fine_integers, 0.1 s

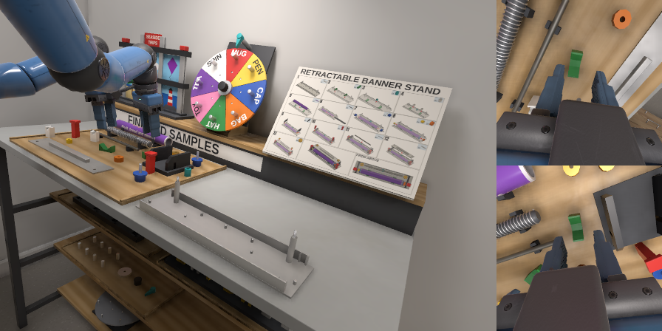R 608 86 1021, 18 -2 -98, -16 -99 -1, 38. L 536 211 1021, 6 -16 -99, -93 -36 0, 38. Base. Camera 0 -643 1258, 82 48 -32, 54 -83 15
60806,8560,102088,31105,-2447,2803,3752,53635,21070,102077,25053,-17236,2153,3844,0,0,0

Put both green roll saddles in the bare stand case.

60995,9041,101914,31066,-2431,2779,3752,53823,21547,101845,25026,-17202,2169,3844,-52,-71,-3
